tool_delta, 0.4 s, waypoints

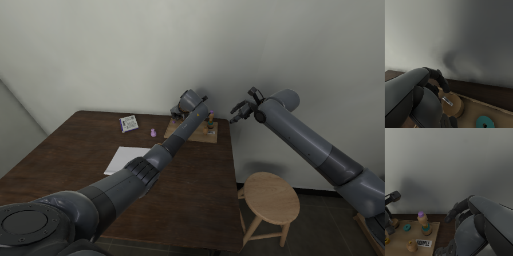R 180 410 541, -61 78 14, 32 8 94, 31, tips 17 13 124, 26 79 125, 6 44 75, -13 40 67. L -53 527 657, 8 99 8, 68 1 -73, 28, tips 17 -15 108, 27 -77 109, 6 -44 75, -13 -40 66. Base. Head 21 41. Camera 552, 0 66 75, 100 0 0

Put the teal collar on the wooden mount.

R500500500500500500501t500500500i500500500m500500500r500500499 L486502458501497545501t500500500i500501500m500500500r500500499 B500500500 E501500
